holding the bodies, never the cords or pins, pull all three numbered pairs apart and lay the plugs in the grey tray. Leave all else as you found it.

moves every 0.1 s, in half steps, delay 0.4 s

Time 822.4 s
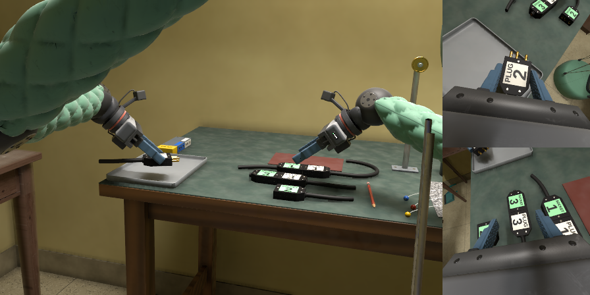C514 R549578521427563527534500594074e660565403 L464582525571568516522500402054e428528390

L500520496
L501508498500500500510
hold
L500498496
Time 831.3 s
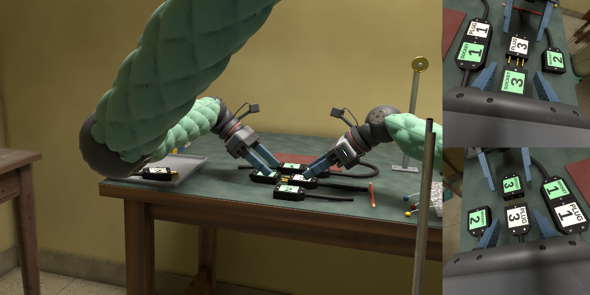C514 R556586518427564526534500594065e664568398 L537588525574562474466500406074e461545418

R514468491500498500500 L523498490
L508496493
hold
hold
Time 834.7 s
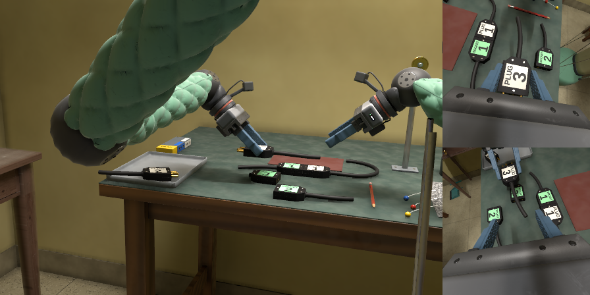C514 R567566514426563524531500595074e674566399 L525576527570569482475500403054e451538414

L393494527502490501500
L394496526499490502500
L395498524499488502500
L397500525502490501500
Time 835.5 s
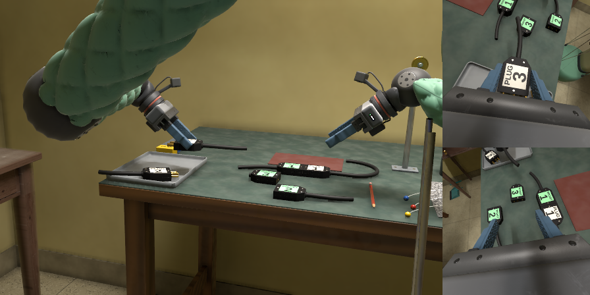C514 R567566514426563524531500595074e674566399 L480576538572569492489500401054e442529415

L480516503501498503500
hold
L502496496
hold
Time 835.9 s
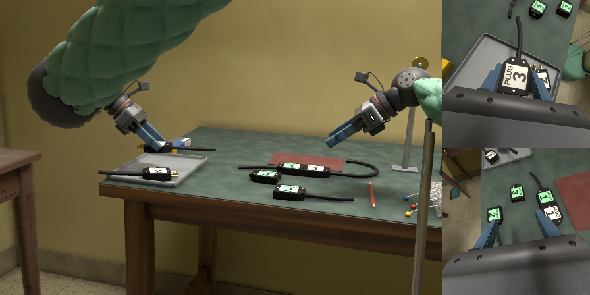C514 R567566514426563524531500595074e674566399 L461580543573569497496500400054e443525420

L502500496
L502516496
L501534498e529500531
L501540498
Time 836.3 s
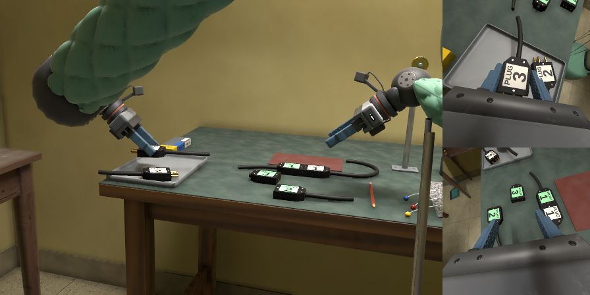C514 R567566514426563524531500595074e674566399 L458583544572570498496500400054e444525421

L499532497500498500500
L502520496
L500508496500500500510
L502500496
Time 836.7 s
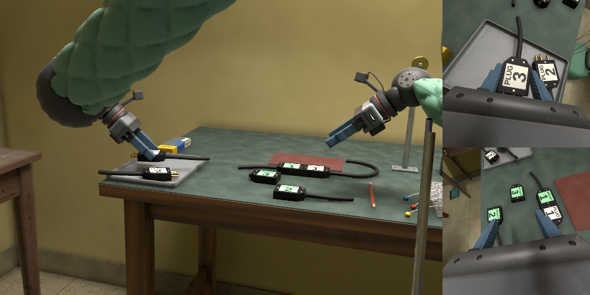C514 R567566514426563524531500595074e674566399 L458587544572569497496500400054e445525422

hold
hold
R501496498
hold
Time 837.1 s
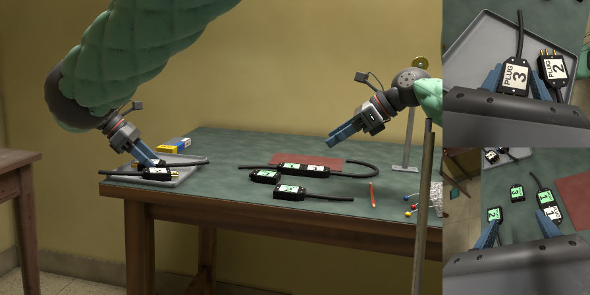C514 R567566514426563524531500595074e674566399 L457592544573569498497500400054e447526424

hold
hold
hold
L500494496
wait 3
R502506517500498500500 L500472496
R505516539 L500444496
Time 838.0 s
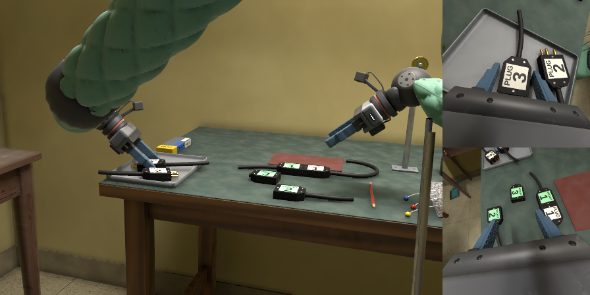C514 R567566514426563524531500595074e674566399 L457593544572569497497500400064e447526424

R508524558502496501500 L497418496
R509530568502496501500 L505408498501504498500
R508532574500496500500 L530414498501506498500
R508534574e466460561 L565430500499506497503
R508526563e468462553 L592460501498508495500
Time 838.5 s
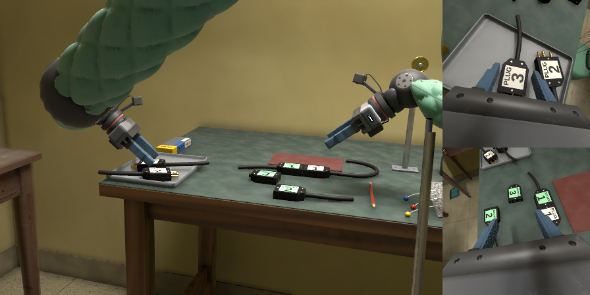C514 R567568519426563523530500596074e673564402 L457588544572569498497500400064e445525422

R508520549502500501500e471468543 L606482501500508496504
R505508525 L611498499500508496500
L606498499500508496500e545522530
R502496496 L608498500500508496500e548520534
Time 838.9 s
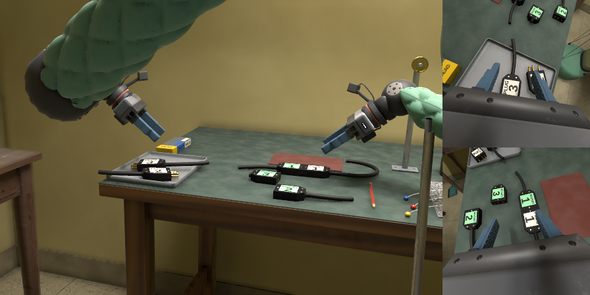C514 R568576534425563521527500596074e668558411 L463571544573569495494500400064e441523420

L607498502499506497500
L612500502499506497500
L607498502500508496504
L608502500500508496500
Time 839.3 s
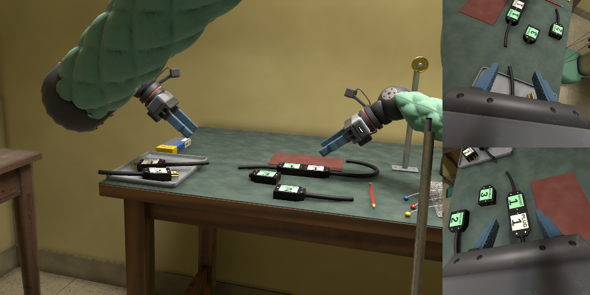C514 R569579541425562521526500596074e666555415 L486570545574566490487500401068e447528422

L610504501499508497505
L606508499499506497500
L610510497500506496500
L602518495500506496500
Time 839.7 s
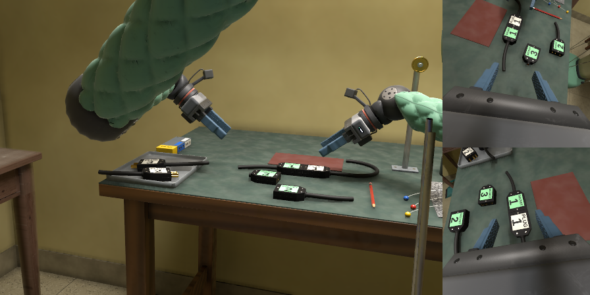C514 R569579541425562521527500596074e666555415 L508570546575565486482500402068e455532427

L596520494499506497500
L578522493501504498500
L560518493e541506521
L532510494e526500518
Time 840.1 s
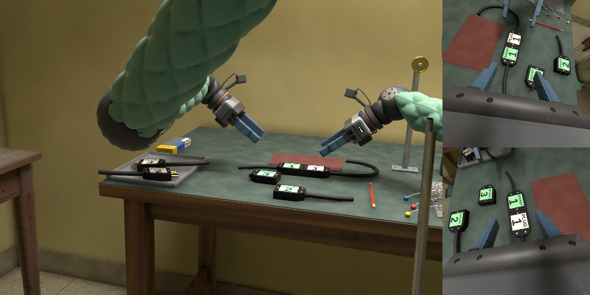C514 R569579541425562521527500596074e665555415 L531573547576563482477500403073e466537431

L511500497500500500500
hold
hold
hold
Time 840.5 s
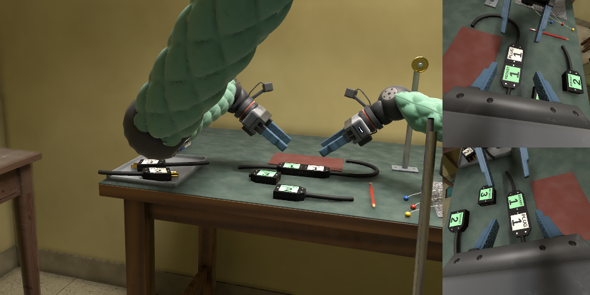C514 R569579541425562521527500596074e665555415 L548578546576561479474500403073e475541434

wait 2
L498498499
hold
L501496498
hold
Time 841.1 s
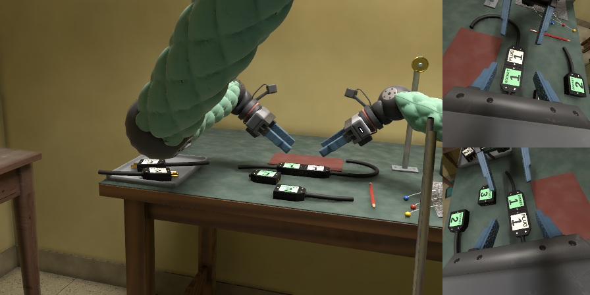C514 R569579541425563521527500596074e665555415 L549579546576561479474500403073e475541434

hold
R496514498 L505516496
R491534500 L510534494
R488548501 L514548494
R487548502 L514548494
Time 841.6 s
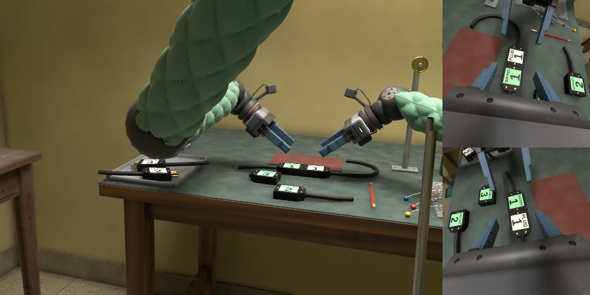C514 R569579541425563521527500596074e665555415 L549579546576561479474500403073e475541434

R488542501500500500500 L513544493
R491532500 L510532494
R497518501 L505518496
R498506499 L505506496
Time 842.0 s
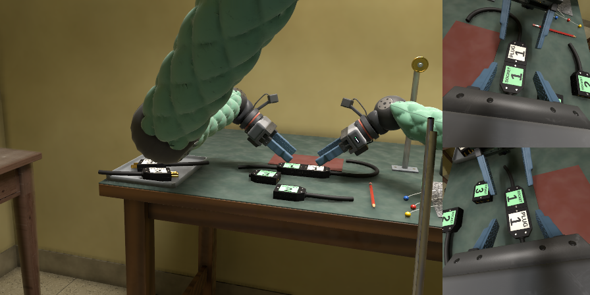C514 R567587542425562521527500596074e663556415 L551587546576561479474500404073e478543434

hold
hold
R504496497500500500466 L501496498500500500467
L501498498
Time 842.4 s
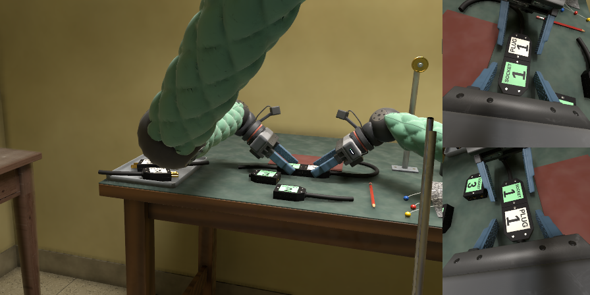C514 R565593542425563521526500596074e659556415 L552593545576561479474500403073e481545433

R501498498
hold
hold
hold
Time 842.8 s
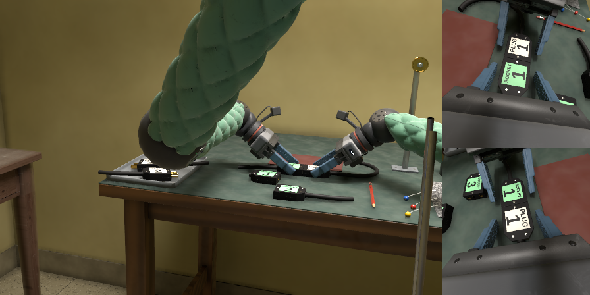C514 R565594542425563521526500596072e659556415 L553593545576561479474500403073e481545433

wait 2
R501488498 L502486496
R501478498 L502476496
R501470498 L502468496
R502470496 L502468496
R509478496 L502478496
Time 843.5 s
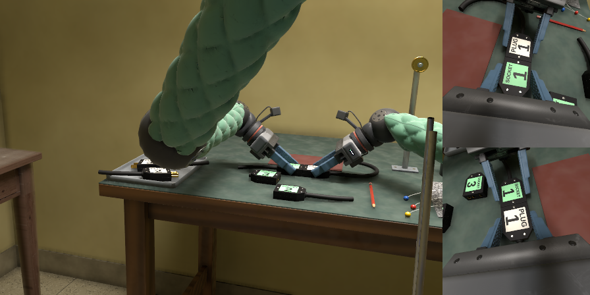C514 R565594542425563520526500596054e659556415 L553594545576561479474500403055e481545433

R516488495 L501488498
R523496494
R526496493
R527496492
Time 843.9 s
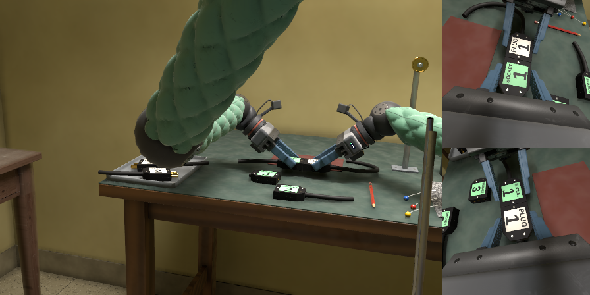C514 R565589542425563521526500596054e660556415 L553589545576561479474500403055e479545433

R528496490
R530496491e516492508
R531494492
R539494491
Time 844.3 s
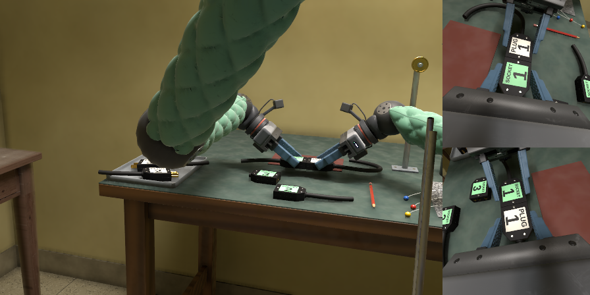C514 R567588541425562521527500596054e661557414 L555588545577561479474500404055e480545433

R544496489
R542496488
hold
hold
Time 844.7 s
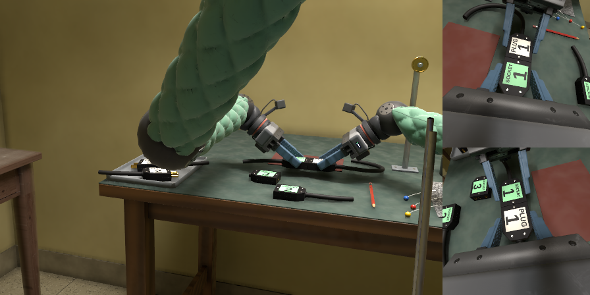C514 R568588541424562521527500596054e663557414 L556588544577560478473500404055e480545433

R501496498
hold
hold
hold
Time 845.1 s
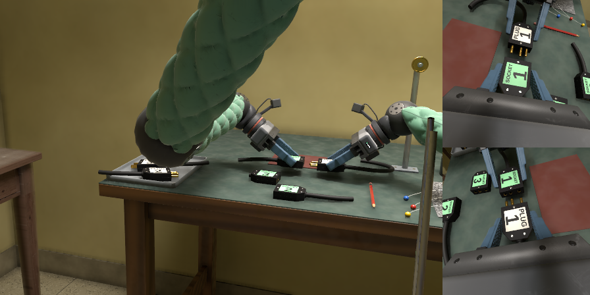C514 R574588539425563521527500596054e667558412 L553588545576561479474500404055e479544433

R496510498 L502508496
R494522499 L502522496
R494524499 L501526498
R498516499500500500511 L499516497502500501519
L499506497
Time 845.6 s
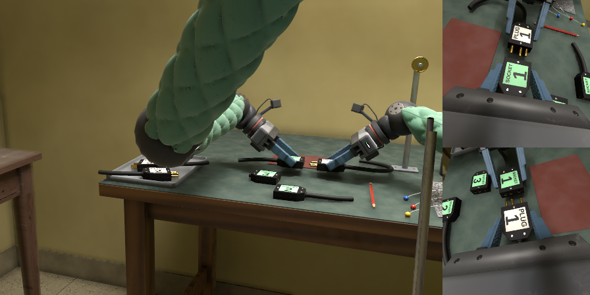C514 R574588540425563521526500596054e667558412 L553588545576561479474500404055e479544433

hold
hold
hold
hold
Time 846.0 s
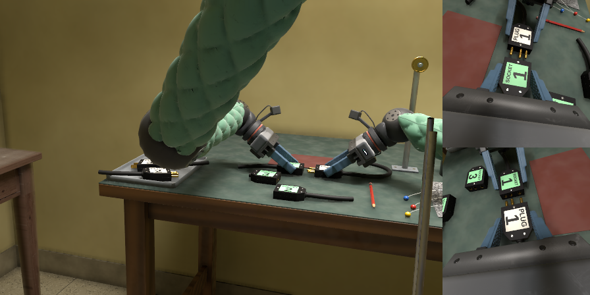C514 R572593540425563520526500596055e665558412 L553593545576561479474500404055e481545433

R504492497 L504492497
R511476492 L509474496
R519456485 L520456492
R525438466500508500500 L541450486500500504500
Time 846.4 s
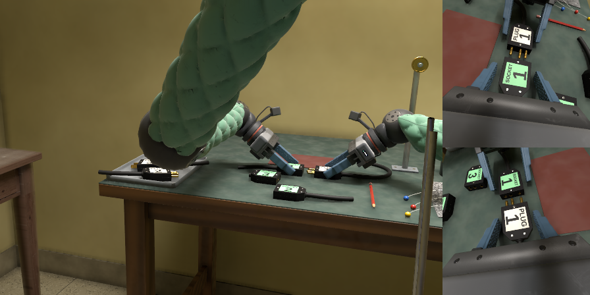C514 R573593540425563520526500596065e665558412 L553594545576561479474500404074e481545433

R522434446500518500504 L563458479503500508500
R511450422501526498500 L576474476503500511500
R495466410500530500507 L577492477503500511500e530502516
R487478405500532500500 L567500481503500508500
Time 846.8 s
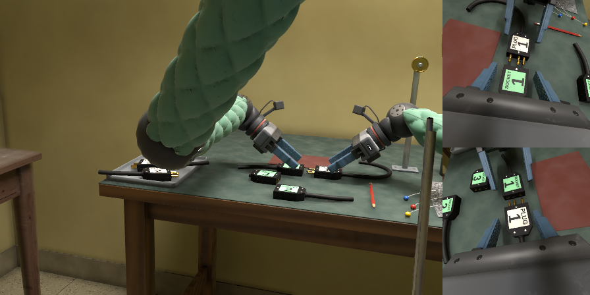C514 R575588538425563521527500596065e668558411 L556588545576562479474500404074e480545433

R485482408500532500500 L551500484502500505500
R486486423500528500500e463546420 L528498490
R492490442500520500500e446538431 L512498495501500503500
R495494466500510500500e458522460
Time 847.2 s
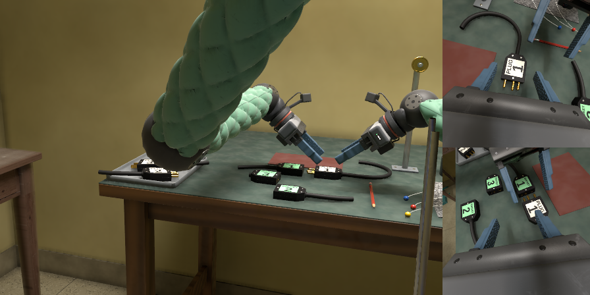C514 R577578522431563535545500589072e675567397 L571584540571568481474500404074e482546433

R499498488500504500503 L501498498500500500500
hold
R503498499
hold
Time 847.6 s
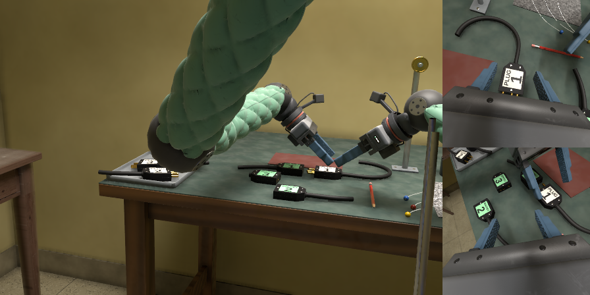C514 R574576507439563547561500580072e669577378 L576585539569570481474500404074e484547434

R502496496500500500503
R500496496500500500503 L502494496
hold
hold
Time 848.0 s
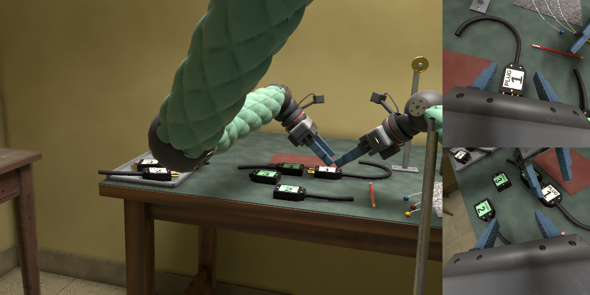C514 R574576507439563547561500579072e667579375 L576585539570569481474500404074e485547434

L501498498
hold
hold
hold
L505514496
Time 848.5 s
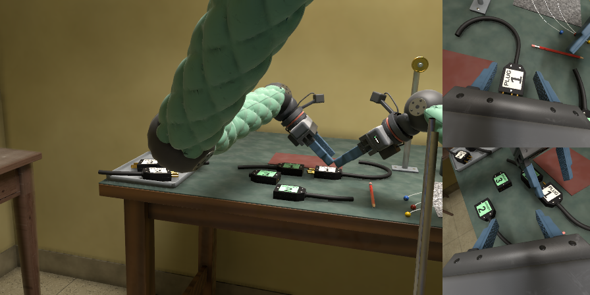C514 R574576507439564547561500579075e667579375 L576585539570569481474500404074e485547434

L508534493500502500500
L511540492500504500500
L510528494
L507516495
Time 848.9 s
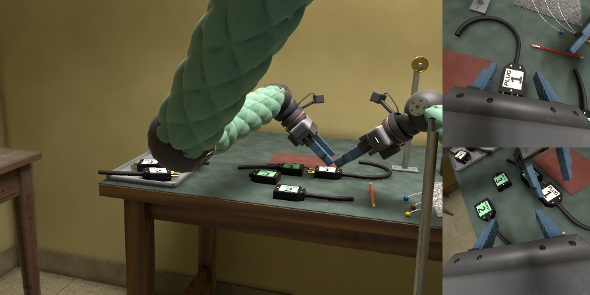C514 R574576507439564547561500579075e667579375 L576585539570569481474500404074e485547434

L505508496
hold
hold
L500496500500500500466
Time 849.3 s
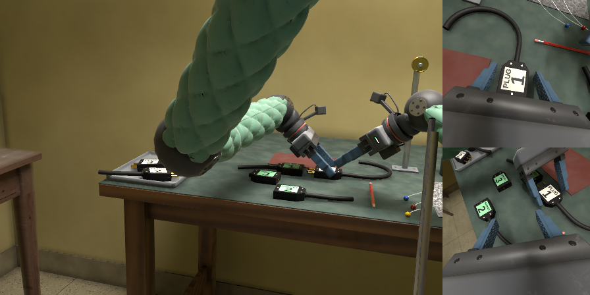C514 R574576507439564547561500579075e667579375 L578593538569569480472500404074e487549433

hold
L501498498
hold
hold
hold
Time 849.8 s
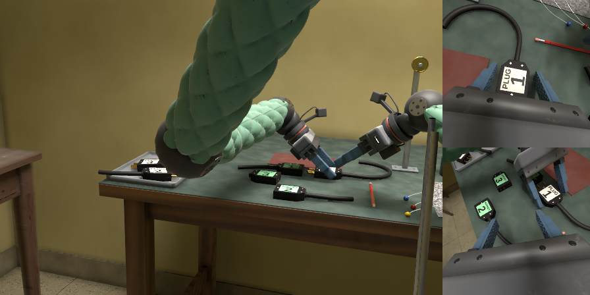C514 R574576507439564547561500579075e667579375 L578594538569569480472500404074e488549433

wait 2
L502472496
L499444497
L493416501502498501500
L481406501500496500500
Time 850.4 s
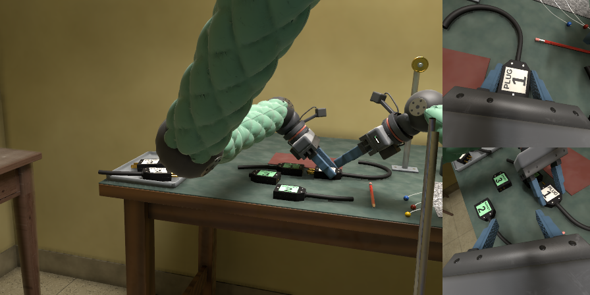C514 R574576507439564547561500579075e667579375 L578594538569569480472500404054e488549433

L452414506500496500500
L420436515500494500500
L402466519499494497500e456472502
L397486520499494497500
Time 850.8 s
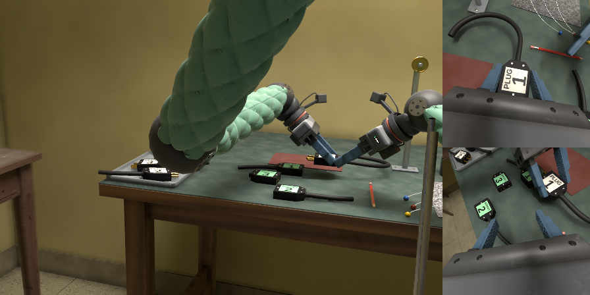C514 R574576507439564547561500579075e667579375 L577582538569570481473500404054e485547434

L392494520500492500500
L392494520500492500500
L393494519500494500500
L390494519502494501500
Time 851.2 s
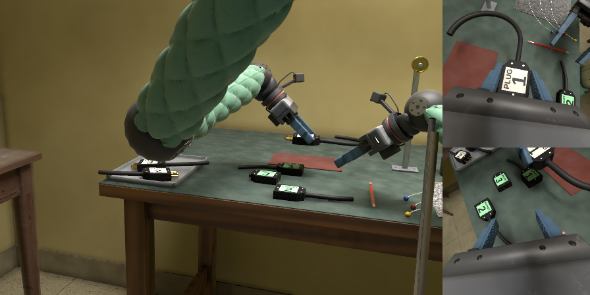C514 R574576507439564547561500579075e667579375 L559571542570569483477500403054e475542433

L393494519502492501500
L390494521500492500500
L394494521500494500500
L394494521500494500500
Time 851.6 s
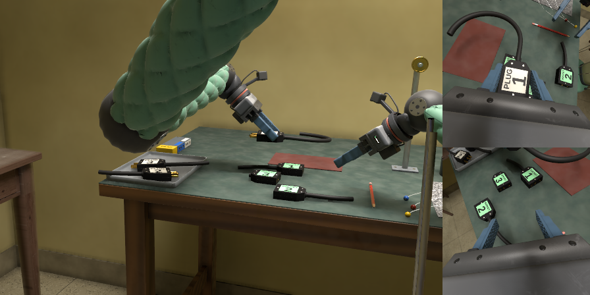C514 R574576507439564547561500579075e667579375 L536571546571569487482500402054e466538431

L393494519500492500500
L391496518502492501500
L390500519502492501500
L397510520500494500500
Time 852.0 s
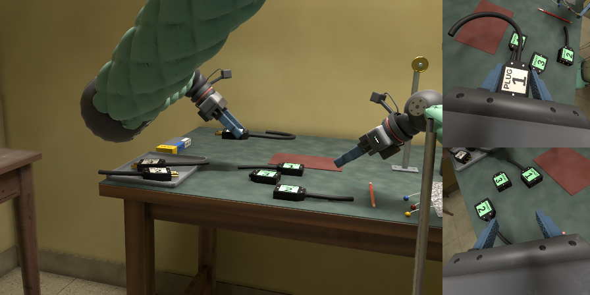C514 R574576507439564547561500579075e667579375 L513571551572569491487500401054e459533429

L402524519499494502500
L416538514501494503500
L439544509502494501500
L465542502
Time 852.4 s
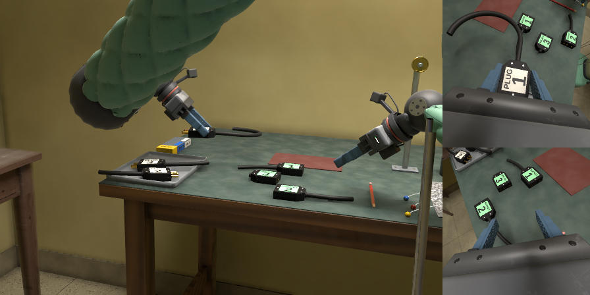C514 R574576507439564547561500579075e667579375 L490572555572569495493500400054e454528430

L487524500
hold
hold
hold
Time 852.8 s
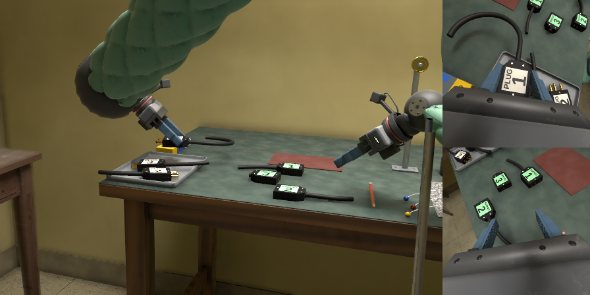C514 R574576507439564547561500579075e667579375 L473580558573569497497500400054e456524435

hold
L502496496
hold
hold
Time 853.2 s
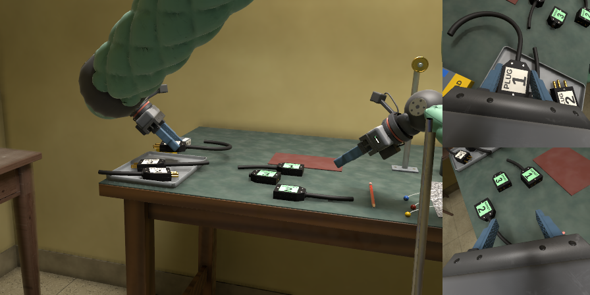C514 R574576507439564547561500579075e667579375 L472583559572569498497500400054e457524436

L502516496
L502536496
L502542496
L502530496
L502516496
L503506495500500500510
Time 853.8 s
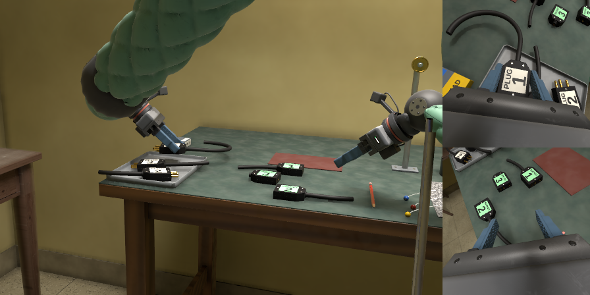C514 R574576507439564547561500579075e667579375 L472586559572569497497500400054e458524436

L502500496
L502500496501500503500
L502496496
hold
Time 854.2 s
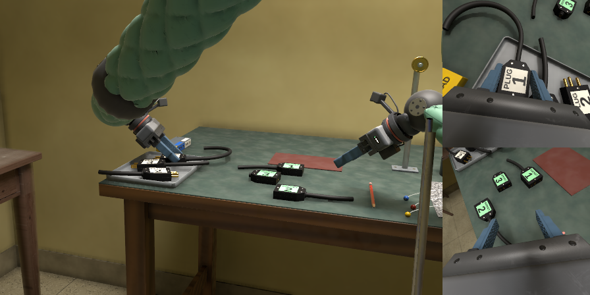C514 R574576507439564547561500579075e667579375 L472592559573569497496500400054e461525439

hold
hold
hold
L503494495
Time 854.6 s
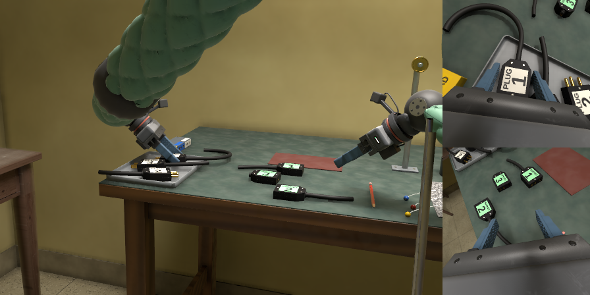C514 R574576507439564547561500579075e667579375 L472593559572569497496500400064e462525439

hold
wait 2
L499470497e505480521
L497444496500500500503
L496418487500496500500
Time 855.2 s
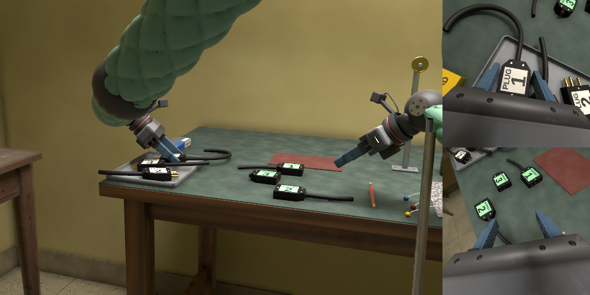C514 R574576507439564547561500579075e667579375 L472593559572569497496500400064e461525439

L501408473500492500512
L510414451503484499500e423494432
L523428431501480498509e411492408
L530442416501478498500e419496401
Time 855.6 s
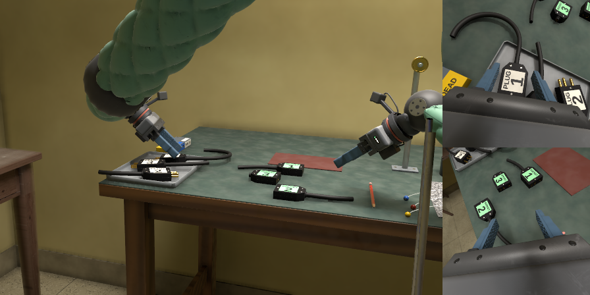C514 R574576507439564547561500579075e667579375 L472586559572569497497500400064e458524437

R501498498 L535450417501478498505
L530460425499480497500
R503498499 L524470441500486496500
L513482466499492497500
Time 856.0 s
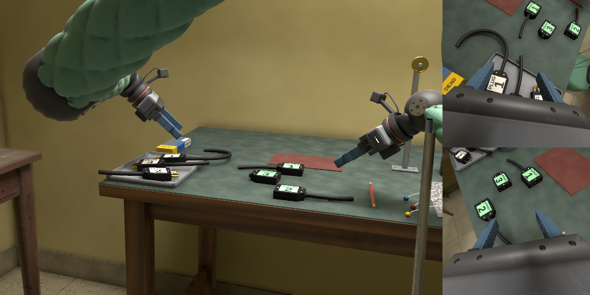C514 R574576507439564547561500579075e667579375 L475570548571570506508501400085e441523420

L506492485
hold
hold
hold
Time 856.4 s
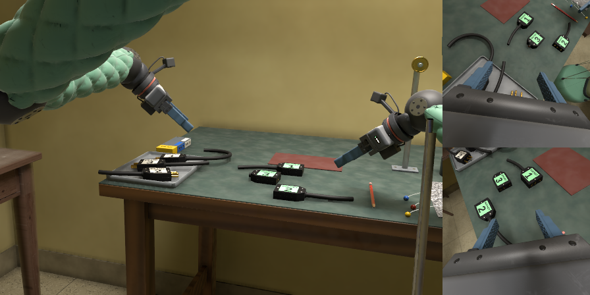C514 R575576507439564547561500579075e667579375 L481563534571569515520501402090e428520401

R502496496 L502494496
L502494496
hold
hold
